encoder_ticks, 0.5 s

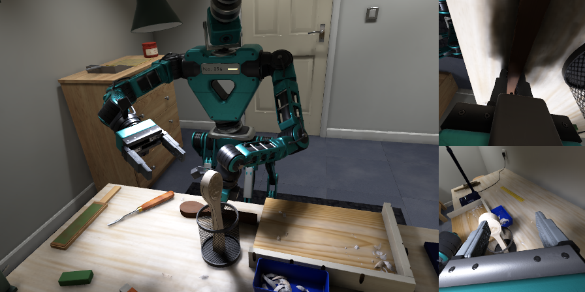R joints 83 15 -73 53 -63 40 -45, 678 47 289, 41 83 -37, 90 -44 0, 83. L joints 44 16 -39 77 51 -96 124, 516 96 18, -1 -27 -96, 100 -1 0, 19. Torso joints 143. Camera 1149 351 608, -83 -30 -47, -30 95 -8
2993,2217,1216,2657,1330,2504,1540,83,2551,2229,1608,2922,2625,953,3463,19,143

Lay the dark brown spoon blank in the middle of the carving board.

2993,2217,1216,2657,1330,2503,1540,83,2557,2251,1627,2969,2644,910,3477,0,143
